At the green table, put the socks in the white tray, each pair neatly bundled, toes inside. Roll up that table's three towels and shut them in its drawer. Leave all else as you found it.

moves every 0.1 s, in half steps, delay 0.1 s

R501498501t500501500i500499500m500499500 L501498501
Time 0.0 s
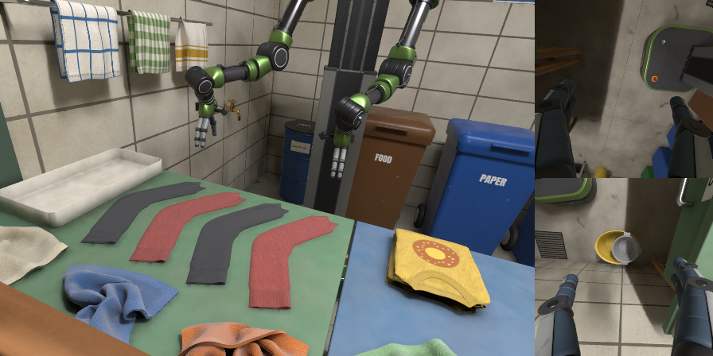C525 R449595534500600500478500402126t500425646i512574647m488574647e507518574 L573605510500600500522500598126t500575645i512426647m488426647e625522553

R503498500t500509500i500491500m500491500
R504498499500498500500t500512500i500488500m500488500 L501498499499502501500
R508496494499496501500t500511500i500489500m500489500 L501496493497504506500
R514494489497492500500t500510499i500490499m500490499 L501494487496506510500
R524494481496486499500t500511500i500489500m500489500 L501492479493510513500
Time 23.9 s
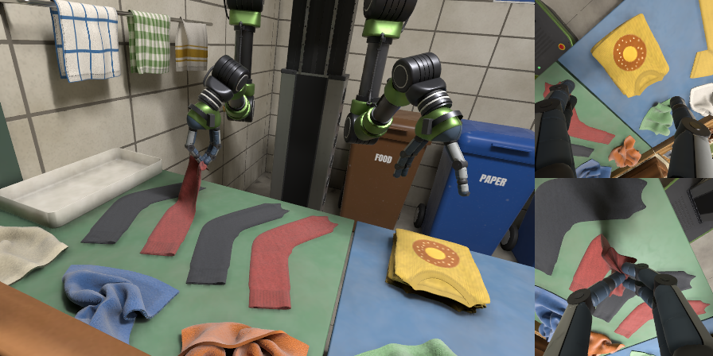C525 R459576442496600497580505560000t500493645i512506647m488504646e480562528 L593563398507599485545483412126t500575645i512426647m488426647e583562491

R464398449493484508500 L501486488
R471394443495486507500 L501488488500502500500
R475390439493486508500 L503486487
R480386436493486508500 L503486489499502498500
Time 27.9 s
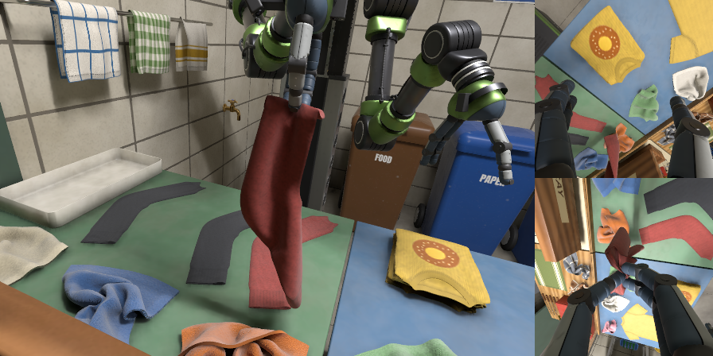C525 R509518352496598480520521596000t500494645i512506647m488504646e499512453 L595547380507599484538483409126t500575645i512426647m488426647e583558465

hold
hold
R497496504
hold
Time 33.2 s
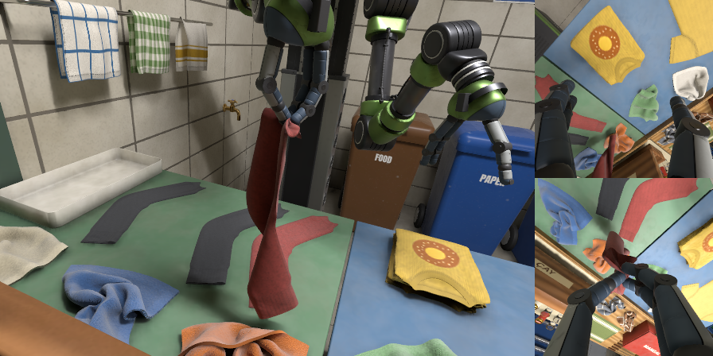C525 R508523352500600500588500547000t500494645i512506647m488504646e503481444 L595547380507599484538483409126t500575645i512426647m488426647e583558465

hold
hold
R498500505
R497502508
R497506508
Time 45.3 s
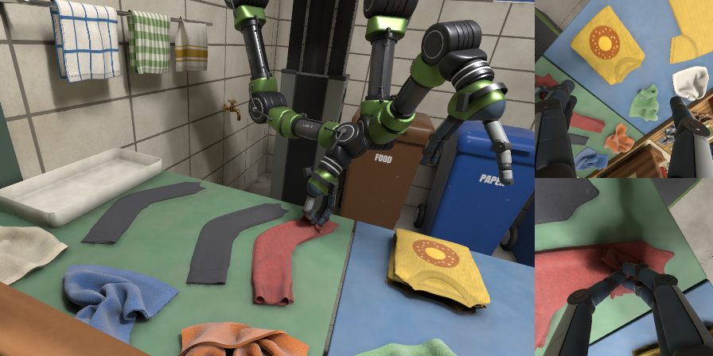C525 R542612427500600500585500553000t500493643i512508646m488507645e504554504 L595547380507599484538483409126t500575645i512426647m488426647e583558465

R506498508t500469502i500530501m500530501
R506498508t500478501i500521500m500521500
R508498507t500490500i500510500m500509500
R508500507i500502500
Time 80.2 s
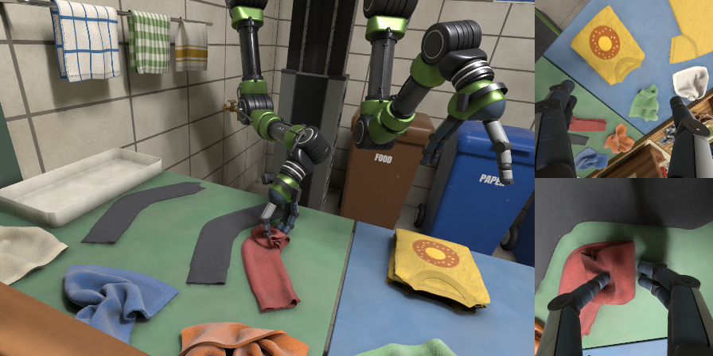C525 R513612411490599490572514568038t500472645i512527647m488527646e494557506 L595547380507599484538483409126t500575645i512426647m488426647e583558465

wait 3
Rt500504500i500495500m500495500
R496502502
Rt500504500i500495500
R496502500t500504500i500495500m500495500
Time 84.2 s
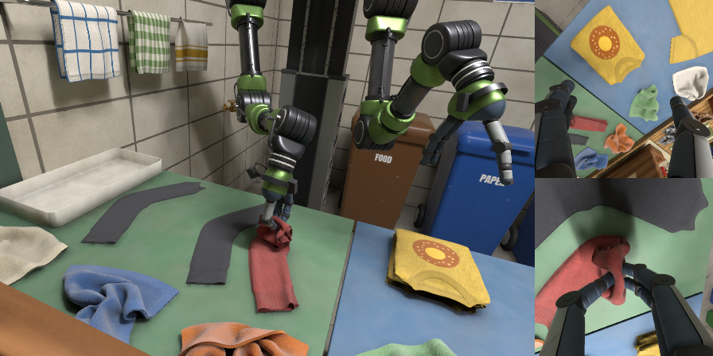C525 R513600404510598518548479585004t500482645i512503647m488504647e492551492 L595547380507599484538483409126t500575645i512426647m488426647e583558465

R501492493
hold
R498498501500498500500
hold
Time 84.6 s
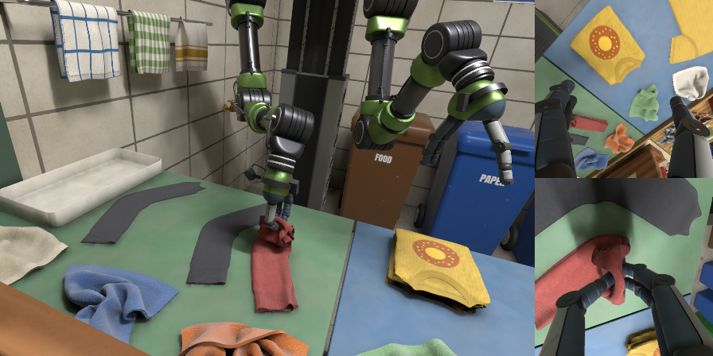C525 R513599403510597522542476587004t500482645i512503647m488504647e492550489 L595547380507599484538483409126t500575645i512426647m488426647e583558465

hold
R499498503
R499498503502498499500
R500498500504496498500
R496498493507490496500
R494496485512484494500
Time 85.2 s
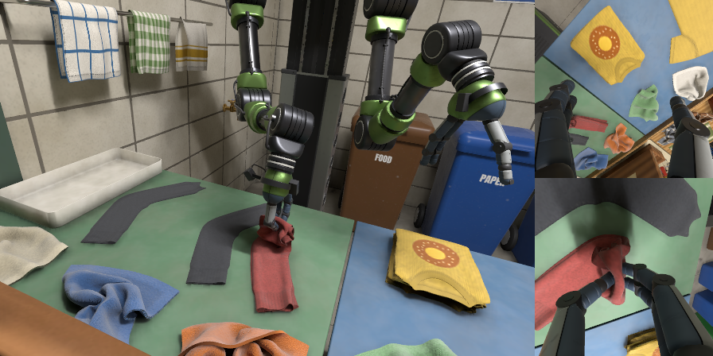C525 R513599403511597524540474588004t500482645i512503647m488504647e492549488 L595547380507599484538483409126t500575645i512426647m488426647e583558465

R492496475519478493500
R492498471525474492500
R492498466527470491500
R490498463529470492500
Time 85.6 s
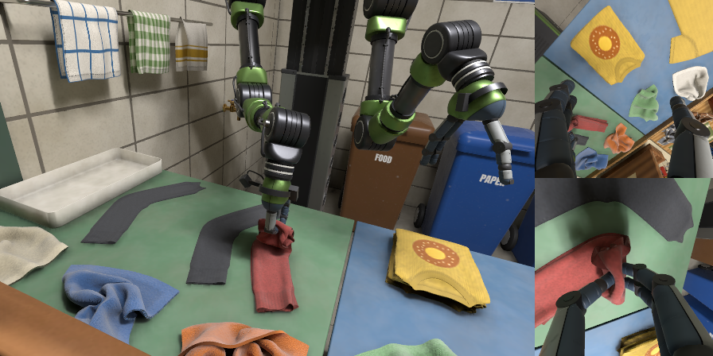C525 R512599398511592537527462588004t500482645i512503647m488504647e492542478 L595547380507599484538483409126t500575645i512426647m488426647e583558465

R491500462529472492500
R493504465526476493500
R495508469522478495500
R496508479516484496500
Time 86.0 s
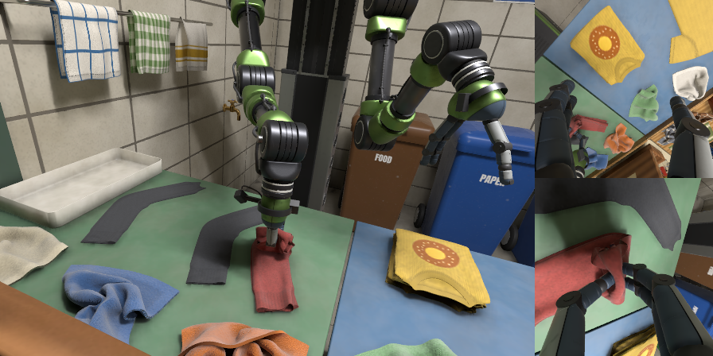C525 R511600392508585552513447584004t500482645i512503647m488504647e494526461 L595547380507599484538483409126t500575645i512426647m488426647e583558465

R497502490511490499500e513352412
Re508394442
R497496506502498499500
R498498510
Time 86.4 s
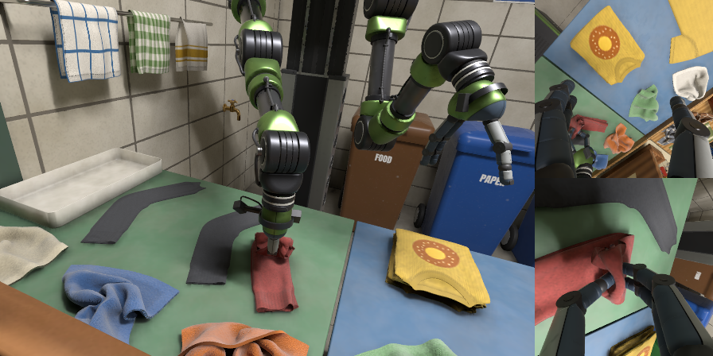C525 R511600390506582557509443582004t500483645i512503647m488504647e495507450 L595547380507599484538483409126t500575645i512426647m488426647e583558465

R497498508e499496498
hold
hold
hold
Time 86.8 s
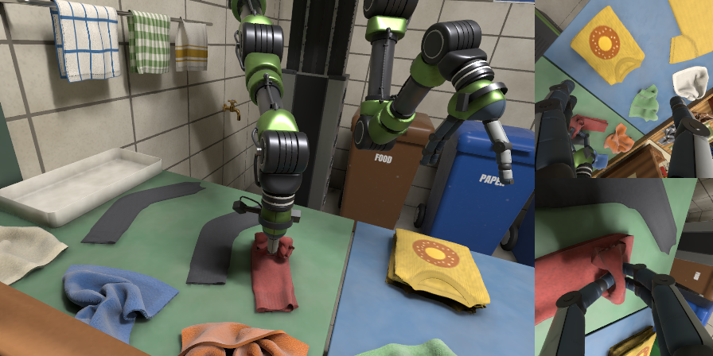C525 R511601390506582557508443582004t500483645i512503647m488504647e495506450 L595547380507599484538483409126t500575645i512426647m488426647e583558465

R500498504498500501500e499544523
R500496509496502500500e493590547
R502496517489502501500
R504492525483504502500
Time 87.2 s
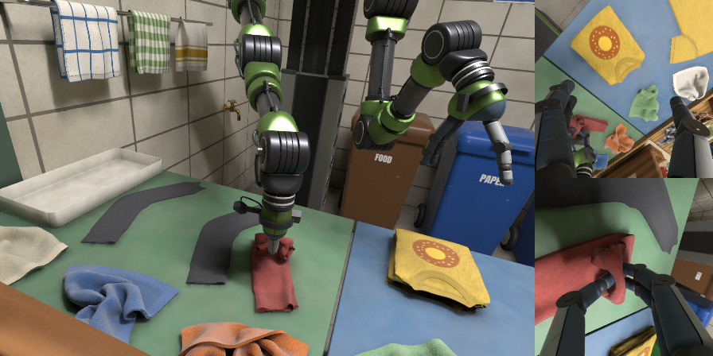C525 R511601390506583555509445583004t500483645i512503647m488504647e494518456 L595547380507599484538483409126t500575645i512426647m488426647e583558465

R508490532472506503500
R511488539464510505500
R515488546458512506500
R518488552458512506500
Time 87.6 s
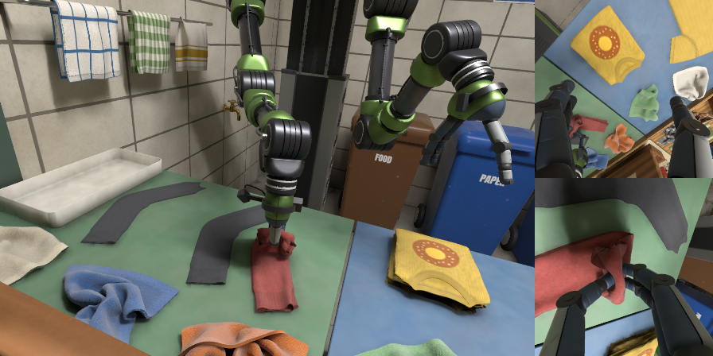C525 R513600395506592539514460591004t500482645i512503647m488504646e493539474 L595547380507599484538483409126t500575645i512426647m488426647e583558465

R520490553463510506500
R523492553467508506500
R525494552473506505500
R526496554478504505500
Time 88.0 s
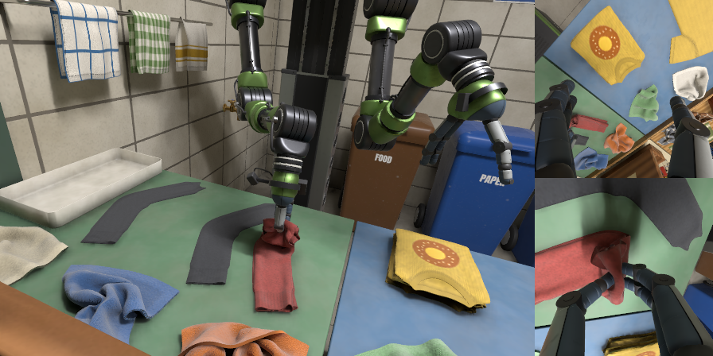C525 R516599403504598520520480596004t500482645i512503647m488503646e493551491 L595547380507599484538483409126t500575645i512426647m488426647e583558465

R527498556482504505500
R528500558484502504500
R529500560486502503500
R531500560486502503500
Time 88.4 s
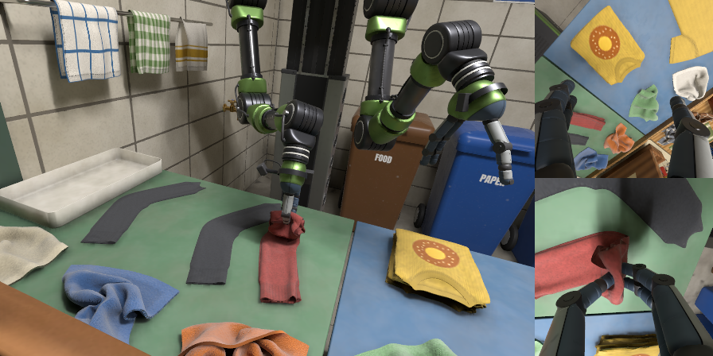C525 R521599411502599510522490597004t500482645i512503647m488503646e493556503 L595547380507599484538483409126t500575645i512426647m488426647e583558465

R532498562488502502500
R534500561489502501500
R535500563490502503500
R536500565492502502500
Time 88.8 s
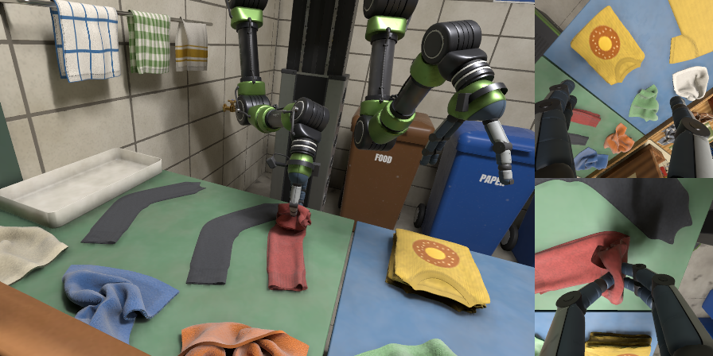C525 R526599421501600503523497597004t500482645i512503647m488503646e492559512 L595547380507599484538483409126t500575645i512426647m488426647e583558465

R536500565
R534500561496500500500
R529500552
R525502544498500501500
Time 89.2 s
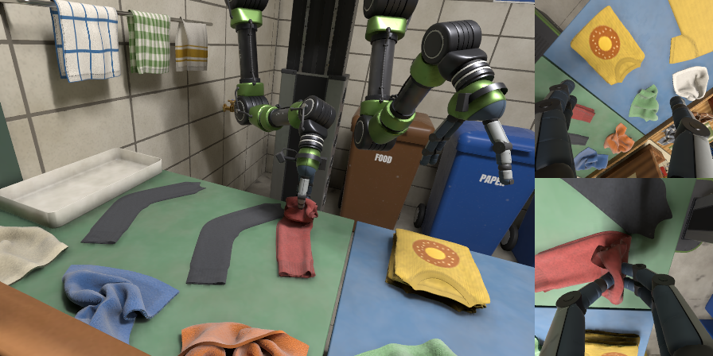C525 R532599430500600500523500597004t500482645i512503647m488503646e490560519 L595547380507599484538483409126t500575645i512426647m488426647e583558465

R517500529
R511500521
hold
hold
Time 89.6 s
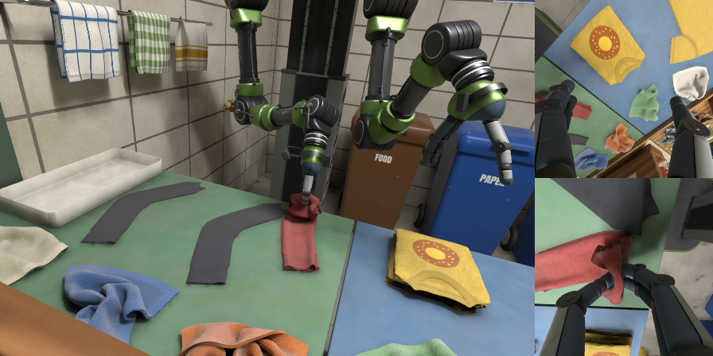C525 R534599434500600500523500597004t500482645i512503647m488503646e490561521 L595547380507599484538483409126t500575645i512426647m488426647e583558465

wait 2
R498498501502500499500
R498498496505498497500
R494496489513496495500
R490494480522492495500
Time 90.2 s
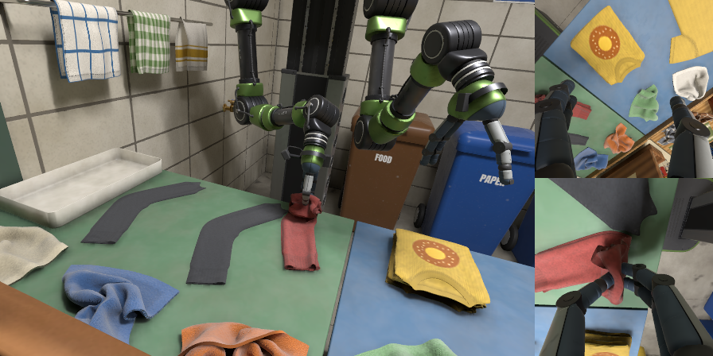C525 R534599434500600502523498597004t500482645i512503647m488503646e490561519 L595547380507599484538483409126t500575645i512426647m488426647e583558465

R486494473531490495500
R485494467537488494500
R485496463541488492500
R484498461541488492500
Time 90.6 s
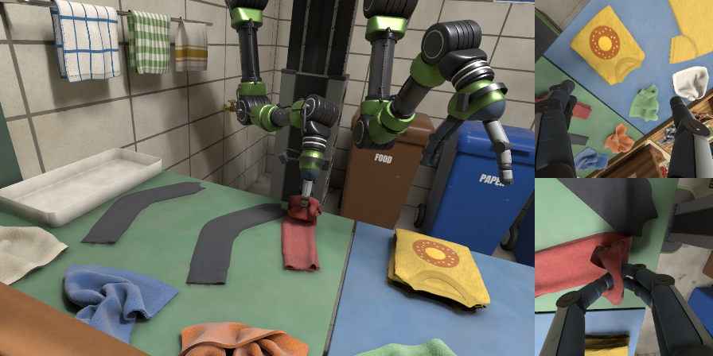C525 R533599430503598519517481597004t500482645i512503647m488503646e494558509 L595547380507599484538483409126t500575645i512426647m488426647e583558465

R486500460544486493500
R486504460544486493500
R489510456545486495500
R490516455543488496500
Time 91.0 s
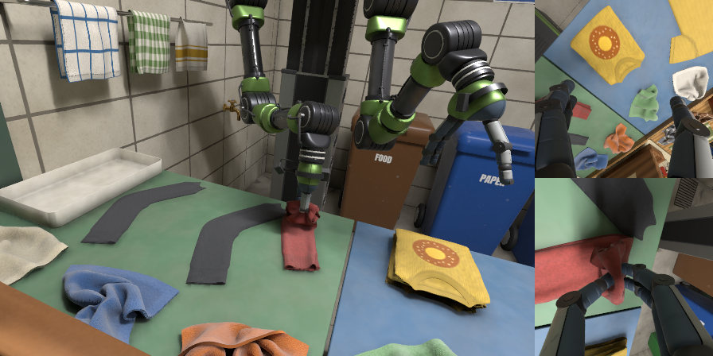C525 R531599424504590543509457590004t500482645i512503647m488503646e497551493 L595547380507599484538483409126t500575645i512426647m488426647e583558465

R492522459541490497500
R493526465537494497500
R495532473533496499500
R495534482529500499500
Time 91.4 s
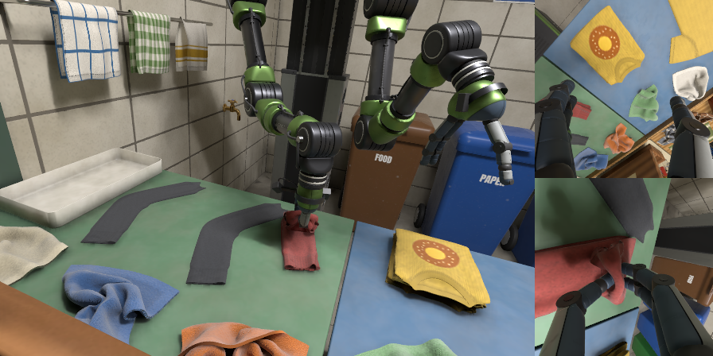C525 R530603417503578563504437578003t500483645i512503647m488503646e501538475 L595547380507599484538483409126t500575645i512426647m488426647e583558465

R497528490520500499500
R496518497512500498500
R498510501
hold
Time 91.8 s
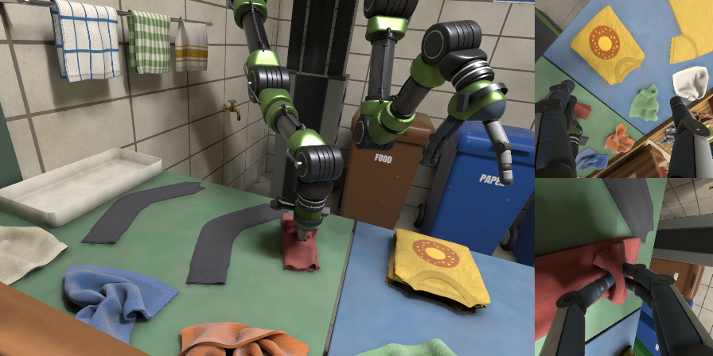C525 R529607415503570572503428570003t500483645i512503647m488503646e503528465 L595547380507599484538483409126t500575645i512426647m488426647e583558465

hold
hold
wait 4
Rt500509497i500493496m500493497
Rt500504498i500501498m500501498
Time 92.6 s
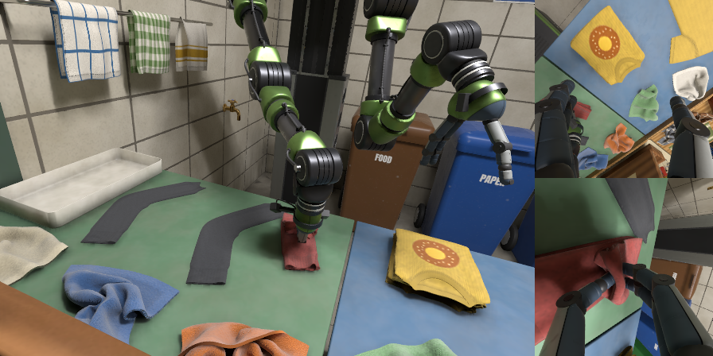C525 R529607415503570572503428570003t500483645i512503647m488504646e503527465 L595547380507599484538483409126t500575645i512426647m488426647e583558465

Rt500498500i500512500m500512500
Rt500495501i500517500m500517500
Rt500494502i500516500m500516501
Ri500510500m500509500
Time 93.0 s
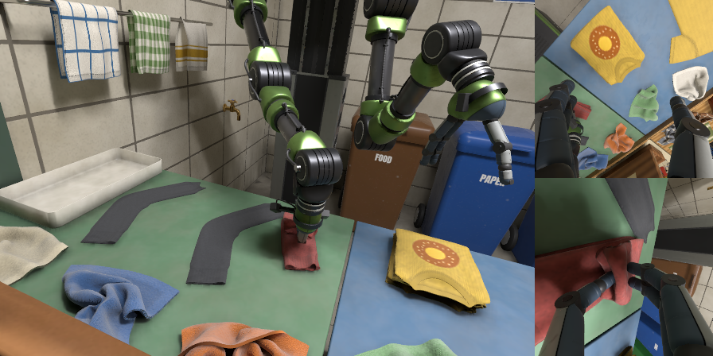C525 R529607415503570572503428569021t500479645i512518647m488518646e503527465 L595547380507599484538483409126t500575645i512426647m488426647e583558465

Ri500504500
Rt500499500
Rt500500499
Ri500499500
R497496504498500501500
R497494499496500500500
R497488495491500500500
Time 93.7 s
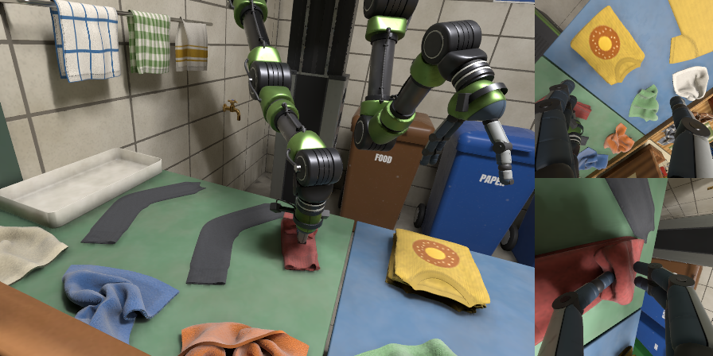C525 R529607415503570572503428570026t500478645i512521646m488521646e503528466 L595547380507599484538483409126t500575645i512426647m488426647e583558465

R498478488482500500500
R498468483471502501500
R498458488462502501500
R496452493456502502500
